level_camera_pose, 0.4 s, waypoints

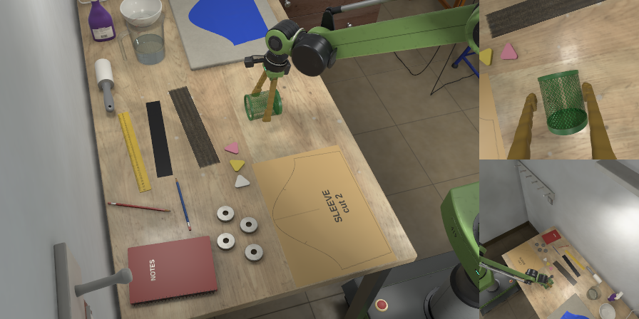R 66 1121 1054, -20 98 -6, -28 1 96, 96. Camera 1163, 0 80 60, 100 0 0
R517780514480598494472501596096

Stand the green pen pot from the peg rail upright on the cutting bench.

R516780513523597506472500596096
